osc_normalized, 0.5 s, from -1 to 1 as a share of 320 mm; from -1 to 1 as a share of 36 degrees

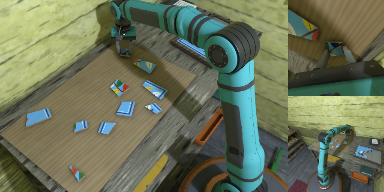R 832 -66 36, 0 0 -100, 63 77 1, 45. Camera 51 563 856, 47 -46 -76, -70 -72 0

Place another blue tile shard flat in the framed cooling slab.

[0.001, -0.003, 0.024, -0.002, 0.005, -0.014, 0.27]
